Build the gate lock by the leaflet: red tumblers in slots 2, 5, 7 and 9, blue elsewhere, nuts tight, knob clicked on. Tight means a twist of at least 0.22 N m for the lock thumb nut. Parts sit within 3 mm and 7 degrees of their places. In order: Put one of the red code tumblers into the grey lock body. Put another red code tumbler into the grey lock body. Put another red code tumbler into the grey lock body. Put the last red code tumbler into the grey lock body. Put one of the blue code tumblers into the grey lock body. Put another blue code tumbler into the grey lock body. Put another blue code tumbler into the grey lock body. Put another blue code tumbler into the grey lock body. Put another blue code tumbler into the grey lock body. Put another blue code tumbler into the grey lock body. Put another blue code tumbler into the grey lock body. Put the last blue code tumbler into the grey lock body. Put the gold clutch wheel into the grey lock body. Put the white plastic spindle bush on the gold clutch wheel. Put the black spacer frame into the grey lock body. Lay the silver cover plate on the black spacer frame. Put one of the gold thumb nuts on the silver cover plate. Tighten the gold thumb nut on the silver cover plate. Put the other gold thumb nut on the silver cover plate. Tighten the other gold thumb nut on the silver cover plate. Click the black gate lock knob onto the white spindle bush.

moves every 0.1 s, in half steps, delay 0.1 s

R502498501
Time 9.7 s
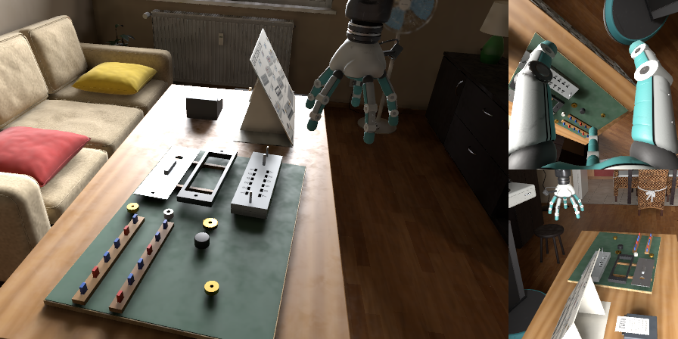C532 R549579431500600500462500408158t500410647i585472647m553573647r447573647l415472647e624453402

Ri502499499l498499499
Ri510497495l490497495
R504498501i519494489l481494489
Ri518494489l482494489
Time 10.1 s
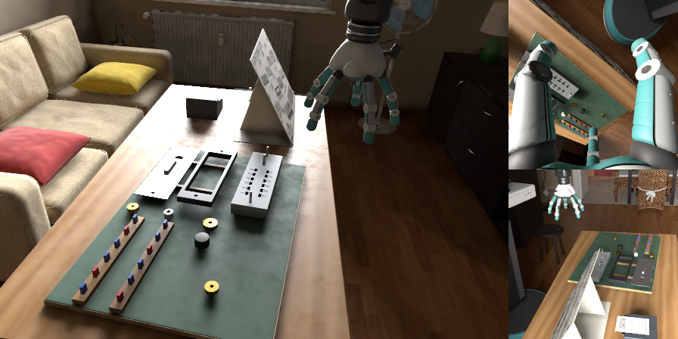C532 R549579431500600500462500408158t500410647i598468640m553573647r447573647l402468640e624453402

Ri516495489l484495489
Ri512496491l488496491
hold
hold
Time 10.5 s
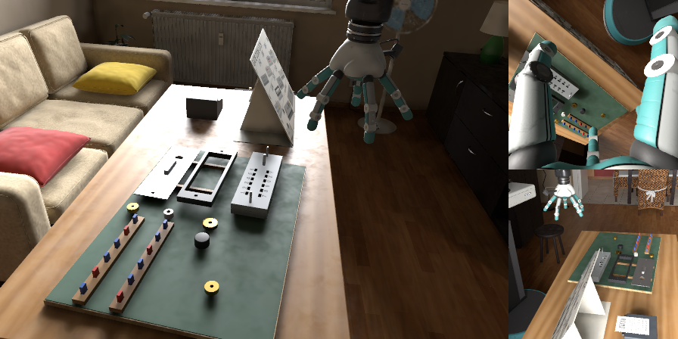C532 R549579431500600500462500408158t500410647i612463630m553573647r447573647l388463630e624453402

R502498504
R505498522500506500500
R508496547500514500500
R509494581500524500500t500504501i499500501m498497501r502497501l501500501
R511492608500532500500t500501500i500500499m499499500r501499500l500500499
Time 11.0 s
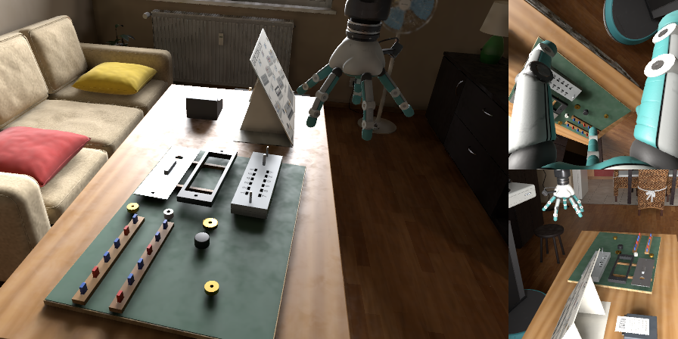C532 R549578437500600500455500411158t500410647i613463629m553573647r447573647l387463629e623454406

R513492622500536500500t500503501i499500500m498498501r502498501l501500500
R515492626502538501500t500507502i498501502m496495502r504495502l502501502
R515490626502538501500t500501500i502499498m500499500r500499500l498499498
R515490626502536501500t500503501i502499498m498497501r502497501l498499498
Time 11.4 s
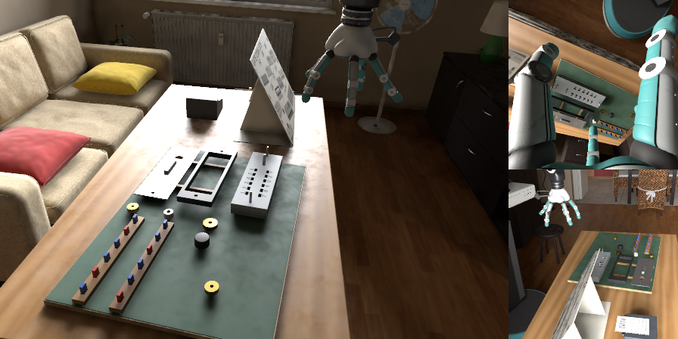C532 R552577464500600500433500426153t500416648i609464633m550569648r450569648l391464633e621458416

R513492625502536501500t500497498i504499496m502502498r498502498l496499496
R513492625501538498500t500501500i503499497m500500499r500500499l497499497
R513490625501538498500t500507501i501500499m497496501r503495501l499500499
R513490625502538501500t500500499i503499497m500500499r500500499l497499497
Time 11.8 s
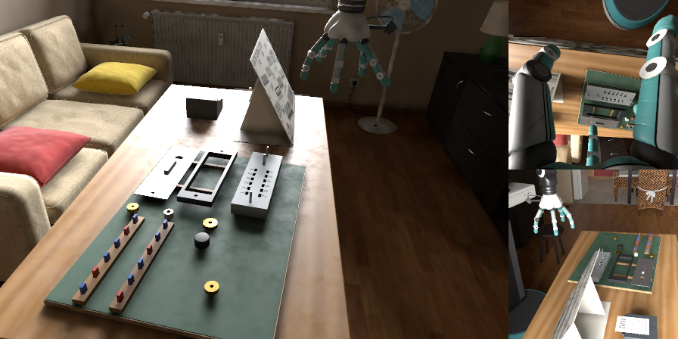C532 R554575491500600499415500447153t500416648i610464632m550569647r450569647l390464632e618466429

R513492625502538501500t500502499i502499498m499499500r501499500l498499498
R513492625503536500500t500497499i504499496m501502499r499502499l496499496
R513492625503536500500t500498499m500501499
R513490622502536501500t500499499i503499497m500500499r500500499l497499497
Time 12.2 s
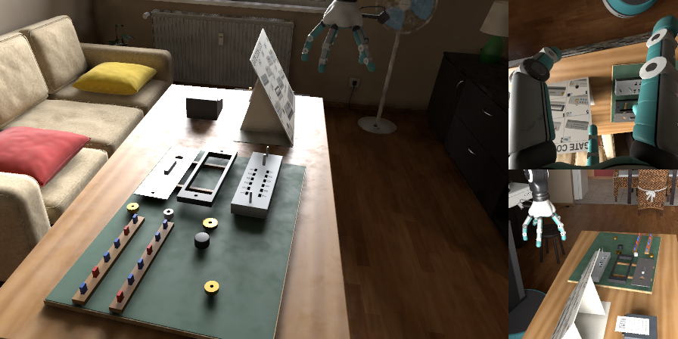C532 R557574518500600500404500472150t500417647i610464632m549568647r451567647l390464632e615478444

R512492607502532501500i504499496l496499496
R509494591502528501500
R506492579502524501500
R507494562503520500500
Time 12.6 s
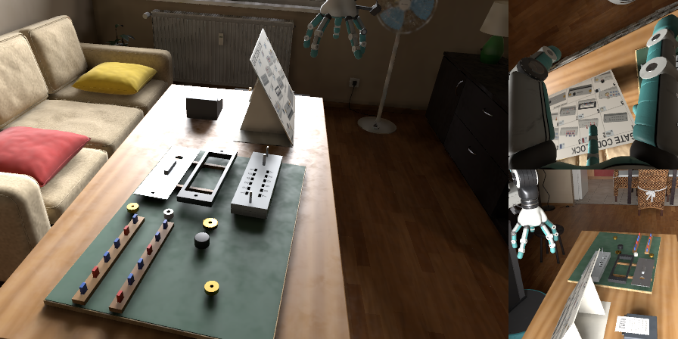C532 R559572541500600499400500496150t500417646i610464632m549567646r451567646l390464632e613496457

R506496538503512500500
hold
R501496498
R501496496502500501500
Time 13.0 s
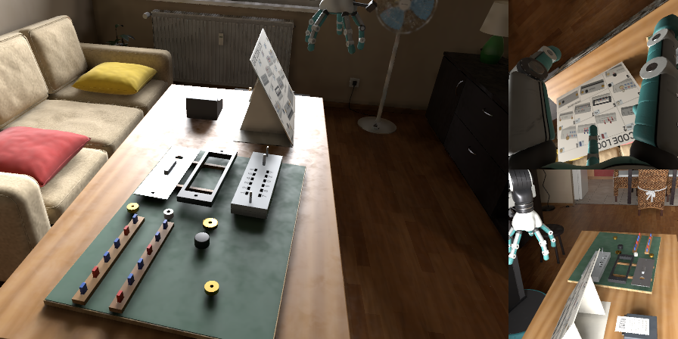C532 R560572548500600500400500503150t500417646i610464631m549567646r451567646l390464631e613503461

hold
hold
hold
hold
R502496494
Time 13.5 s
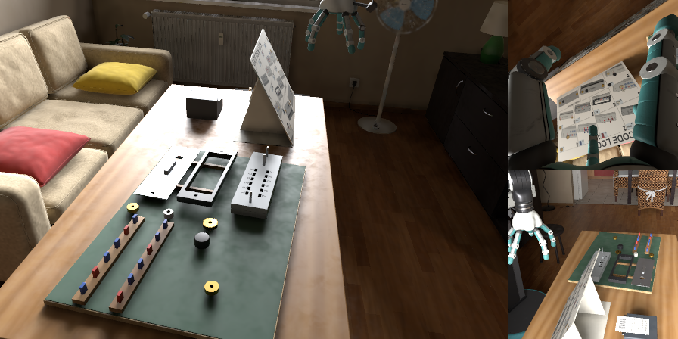C532 R560572548500600500400500503150t500417646i610464631m549567646r451567646l390464631e613502460

hold
hold
R502496497
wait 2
B503503500
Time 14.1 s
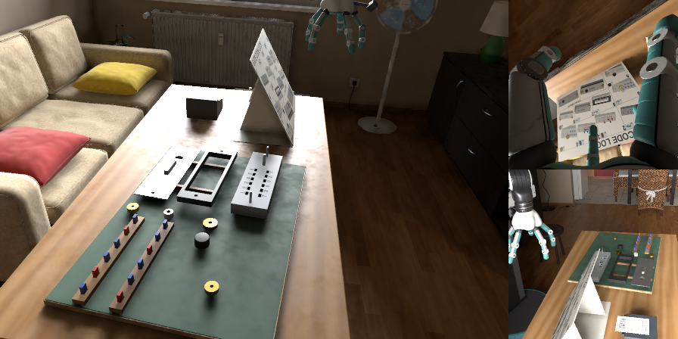C532 R560572547500600500400500503150t500417646i610464631m549567646r451567646l390464631e613501460

B511510500
B522520500
B532530500
B539536501
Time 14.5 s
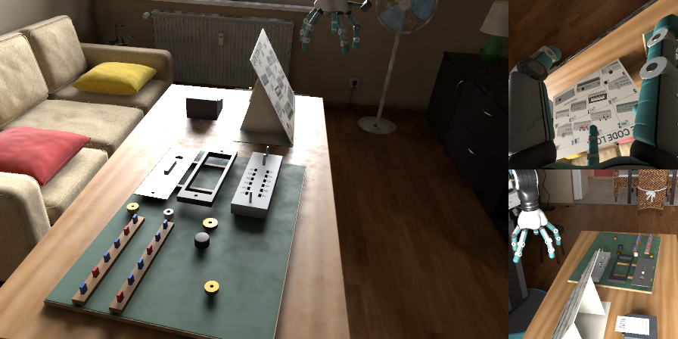C532 R550572544499600500400499503150t500417646i610464631m549567646r451567646l390464631e603501456

B542539501
B542539500
B539537500
B533531500
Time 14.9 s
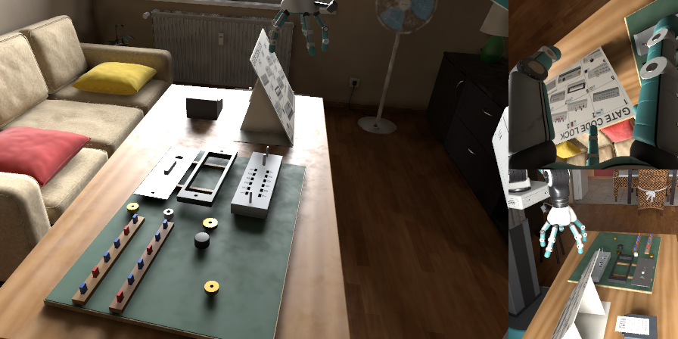C532 R526572535500600501400500503150t500417646i610464631m549567646r451567646l390464631e580501448

B524522500
B513512500
R507498501
hold
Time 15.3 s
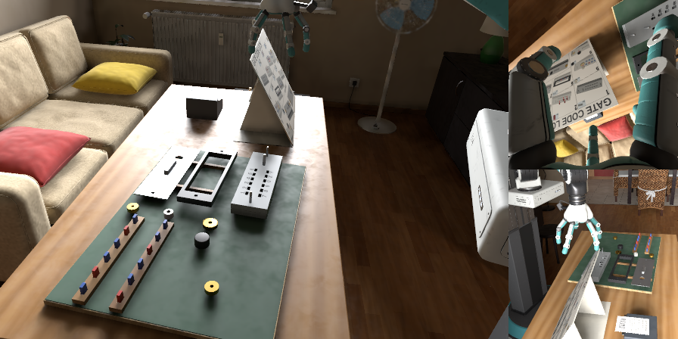C532 R517571531500600501400500503150t500417646i610464631m549567646r451567646l390464631e572500444

hold
hold
hold
hold
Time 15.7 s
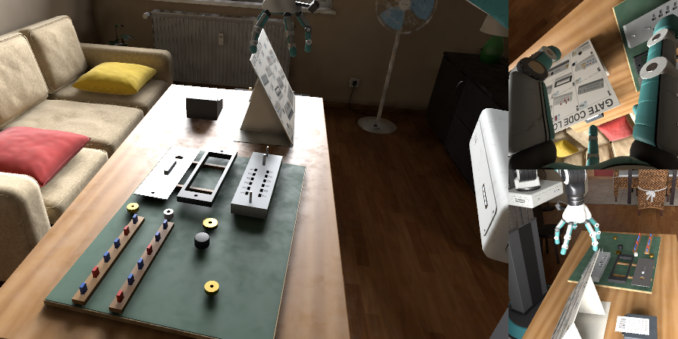C532 R518572532500600500400500503150t500417646i610464631m549567646r451567646l390464631e571501445

hold
hold
R490502477t500502500i502499498m499498500r502498500l498499498
R476508456500502500500t500505501m497496501r503496501
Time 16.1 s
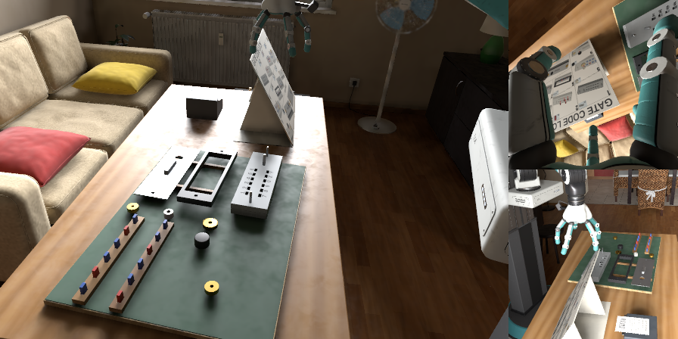C532 R517572530499600500400499503149t500418646i610464631m549567646r452567646l390464631e571500444

R459512427500504500500t500516503i499500500m491488503r509488503l501500500
R448516405500504500500t500502500i502499498m498498500r501498500l498499498
R440518392500504500500t500501499i503499497m499498499r501498499l497499497
R439520390500504500500t500500498m499499498r501499498
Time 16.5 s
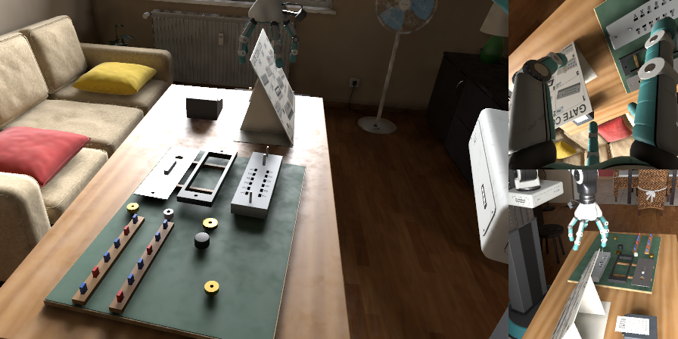C532 R506576512500600501400500506134t500424647i610464632m544561647r456561647l390464632e568488434

R439520390500504500500t500507499m496495499r504495499
R438520392500504500500t500509500m495493500r505493500
R438520392499504502500t500510500m494492500r506492500
R439520390499504502500m494491500r507491500
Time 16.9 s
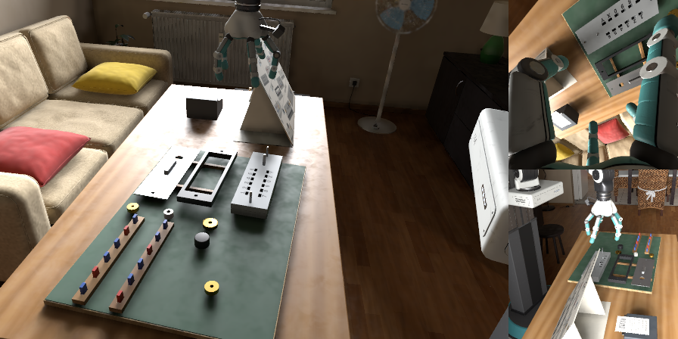C532 R492581489500600501400500509116t500434647i610464632m539554647r461554647l390464632e562482423

R439522390498504499500t500505500m493490500r507490500
R438520392498504499500t500505500m493490500r507490500
R438522392499504502500t500506500m493490500r507490500
R440522392499504502500t500507500m494491500r506491500
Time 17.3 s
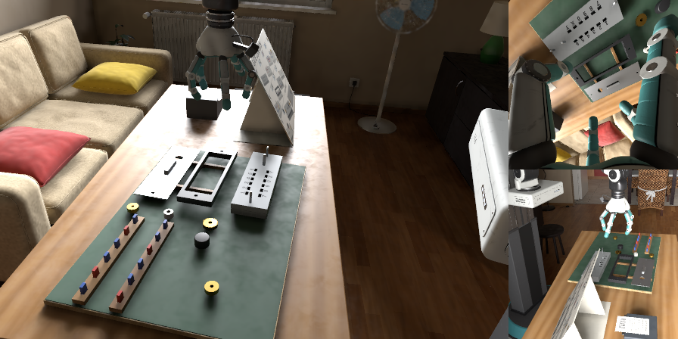C532 R478586466500600501401500512093t500441646i610464632m531542647r469542647l390464632e556481414

R439520393499504502500t500508500m494491500r506491500
R439522393500506500500t500509500m497496500r503496500
R438522392t500510500m496496500r504496500
R438522392499504502500t500511500m496495500r504495500
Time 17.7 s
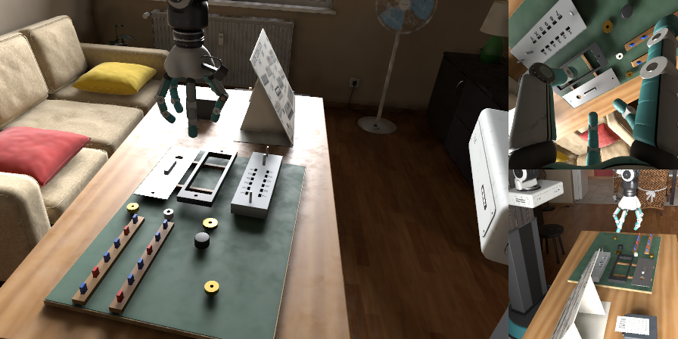C532 R464591443500600501401500516074t500452647i610464632m526535647r475535647l390464632e548484404

R439520393499504502500t500511500m495493500r505493500
R441520394499504502500t500511500m494492500r506492500
R441520397499504502500t500511500m494491500r506491500
R445520403499504502500t500511500m493490500r507490500
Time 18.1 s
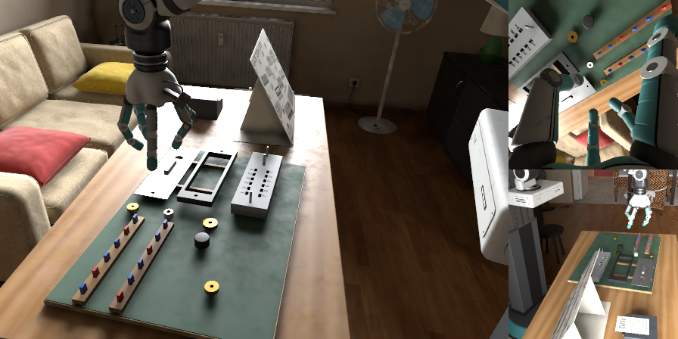C532 R451596420500600501402500519050t500466647i610464631m519527647r481526647l390464631e540491395

R457516422499504502500t500511500m494491500r506491500
R473510448t500505500m497496500r503496500
R489502476t500505500m498497500r502497500
R498498493t500505498i502500498m497496498r503496498l498500498
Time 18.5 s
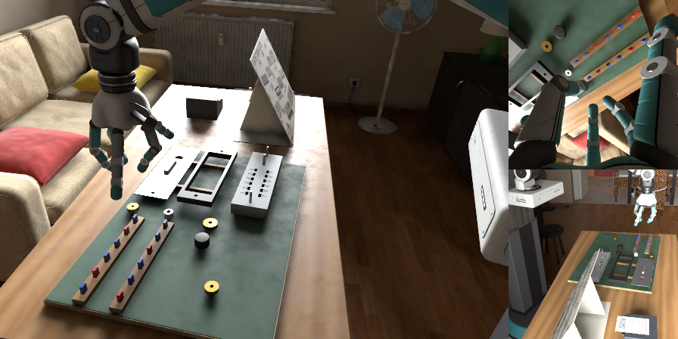C532 R443599407500600501402500521032t500475647i610464631m514519647r486519647l390464631e536496390

Rt500501500m499499500r501499500
Rt500502499m498498499r502498499
Rt500500501i504499496m500501501r499501501l496499496
Ri504499496l496499496
R505498504
R505498507i504498496
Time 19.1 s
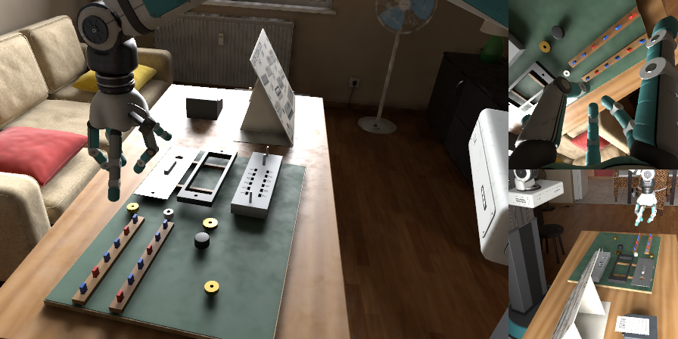C532 R443599408500600500402500521027t500478647i610465632m513518647r487518647l390465632e536496390

Rl496498496
hold
hold
R503500500l498499498
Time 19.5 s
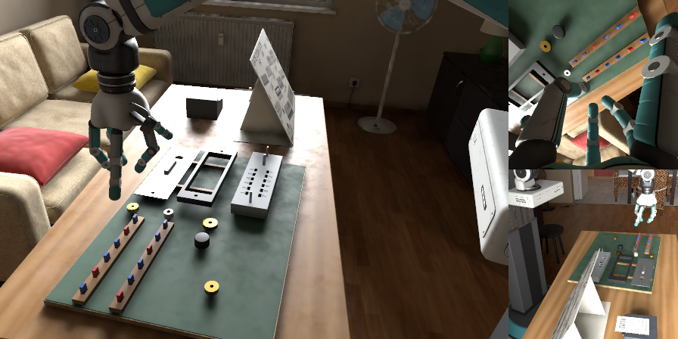C532 R443599408500600500402500521027t500478647i612463630m513518647r487518647l388464630e536496390

R503512500i501500499e497520500
R503528502l499500499e497538500
R503544502e497552500
R502548501e497554500
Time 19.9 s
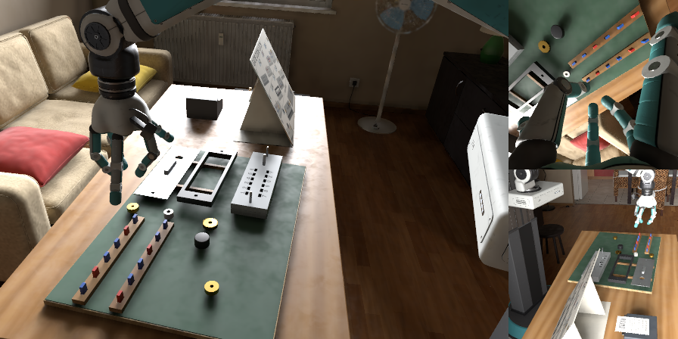C532 R443604408500600500402500521027t500478647i612464630m513518647r487518647l388463630e536502390

R503550500e496554499
R503544500e497550500
R504532501e500544500
R504514501
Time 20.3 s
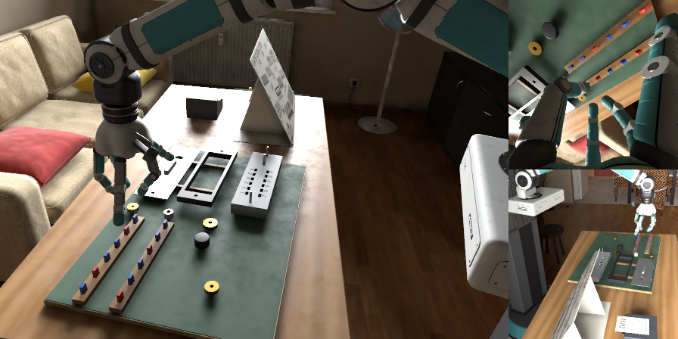C532 R443614408500600500402500521027t500478647i611464631m513518647r487518647l389464631e536512390

hold
hold
hold
hold
